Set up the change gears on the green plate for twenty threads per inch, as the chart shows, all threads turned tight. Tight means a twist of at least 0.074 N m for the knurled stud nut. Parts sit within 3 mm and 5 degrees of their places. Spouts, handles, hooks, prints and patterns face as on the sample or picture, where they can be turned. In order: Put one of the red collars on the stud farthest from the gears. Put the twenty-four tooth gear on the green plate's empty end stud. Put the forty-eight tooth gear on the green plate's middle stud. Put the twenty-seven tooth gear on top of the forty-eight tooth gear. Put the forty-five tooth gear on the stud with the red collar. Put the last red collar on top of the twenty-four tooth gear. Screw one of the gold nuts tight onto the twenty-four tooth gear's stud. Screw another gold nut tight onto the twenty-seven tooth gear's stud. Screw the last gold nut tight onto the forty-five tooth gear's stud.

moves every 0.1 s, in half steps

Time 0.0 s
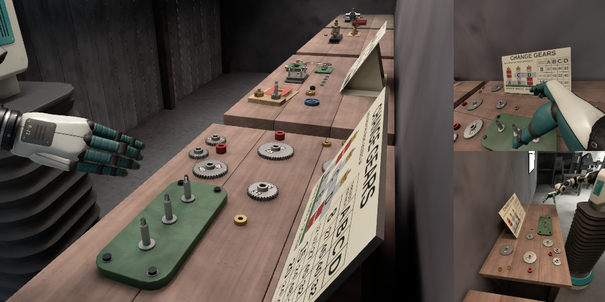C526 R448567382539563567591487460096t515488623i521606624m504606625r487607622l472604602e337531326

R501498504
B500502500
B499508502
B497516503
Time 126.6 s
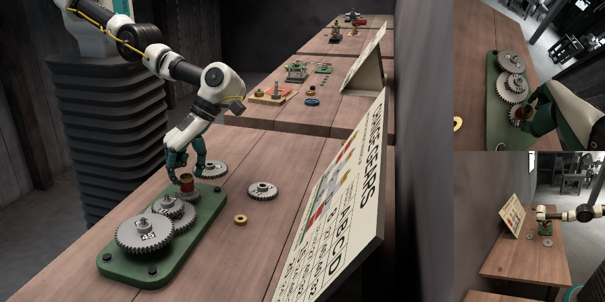C526 R473605424500600500414500450024t515520624i515574626m506543574r490541566l478539559e439542494

R497490505500474498500
R497488503500468498500
R498484502500466500500
R498482502500466500500
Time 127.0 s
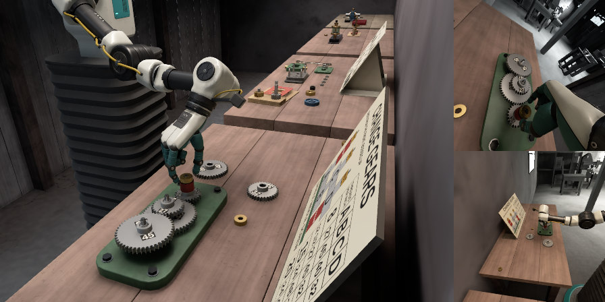C526 R473603424500600501427501432024t515520624i515574626m506543574r490541566l478539559e432555496

R499482504500466500500
R499482504500468498500
R498484502498470500500
R498486502498476500500
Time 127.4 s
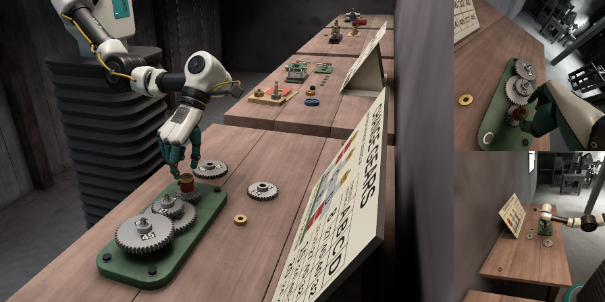C526 R473601424500600500443501418024t515520624i515574626m506543574r490541566l478539559e426562497

R498488502500482500500
hold
hold
hold
R498488509500496500500
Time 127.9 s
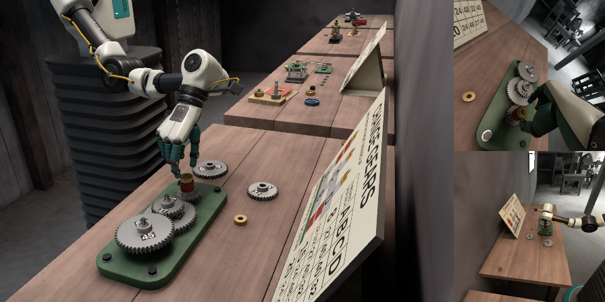C526 R473600424501600501448501415024t515520624i515574626m506543574r490541566l478539559e424564498

R497480515500492500500
R494476528500482500500
R490476539498474500500
R488480548498470500500
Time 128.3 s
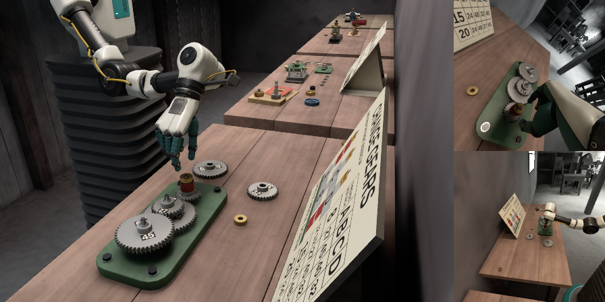C526 R472596428500600501457501410024t515520624i515574626m506543574r490541566l478539559e421568499

R488482548500470498500
R490488537500476500500
R493490526500484500500
R497494515500492500500
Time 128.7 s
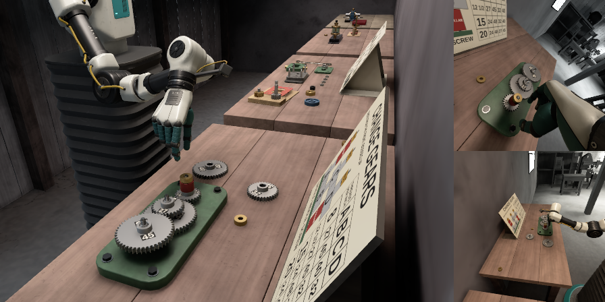C526 R470594436501600500473500404024t515520624i515574626m506543574r490541566l478539559e415574503

hold
hold
hold
B500500501
B502499507
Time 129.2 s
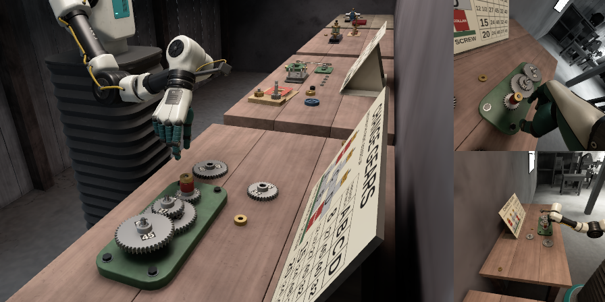C526 R470594436501600500474501403024t515520624i515574626m506543574r490541566l478539559e414575503

B505498519
B509498533
B513497547
B516496558
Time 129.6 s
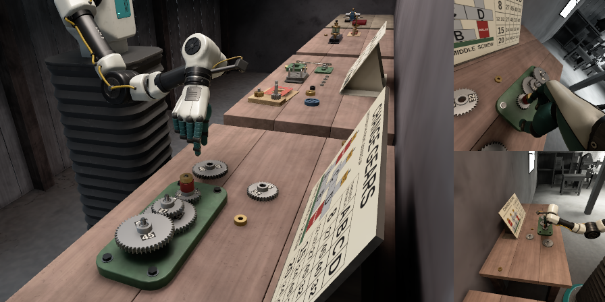C526 R481594440501600500480501402024t515520624i515574626m506543574r490541566l478539559e424575504

B518495567
B520495575
B521495579
B521495580
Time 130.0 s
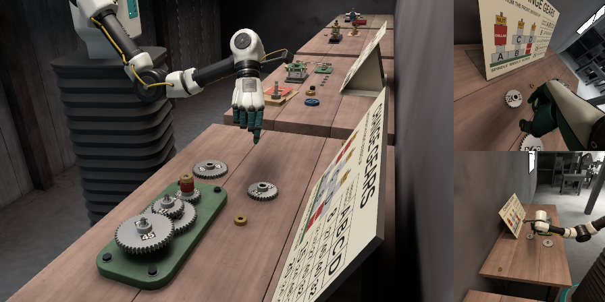C526 R518594459501600501502501400024t515520624i515574626m506543574r490541566l478539559e446575507

B520495578
B519495573
B518495566
B515496556
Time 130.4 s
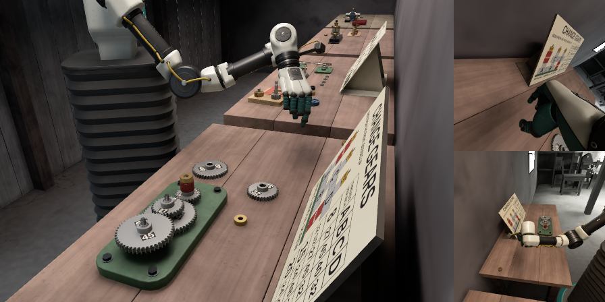C526 R548594484500600501523500403024t515520624i515574626m506543574r490541566l478539559e467575516

B512497545
B508498532
B505498518
hold
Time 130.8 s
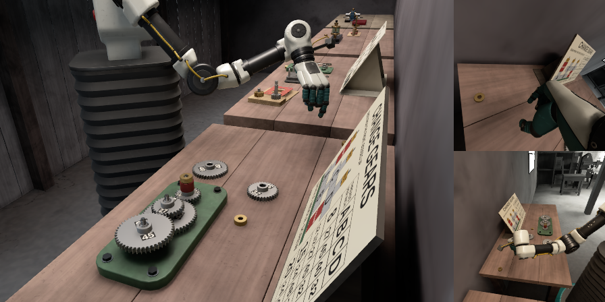C526 R560594498500600501533500406024t515520624i515574626m506543574r490541566l478539559e476575522

hold
hold
hold
hold
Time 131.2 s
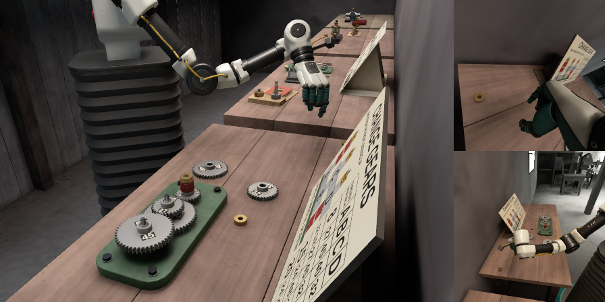C526 R560594498501600501533500406024t515520624i515574626m506543574r490541566l478539559e476575521

R505502503500496500500
R511506504500492500500
R524514507500484500500
R535518511500478500500
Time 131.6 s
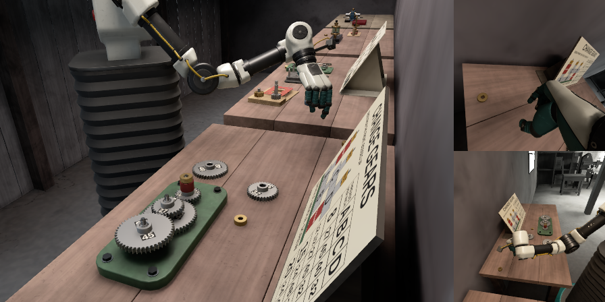C526 R563596498500600501538501407024t515520624i515574626m506543574r490541566l478539559e477574522

R546526514500470500500
R555530517498466498500
R559536518498464498500
R559536518500464498500
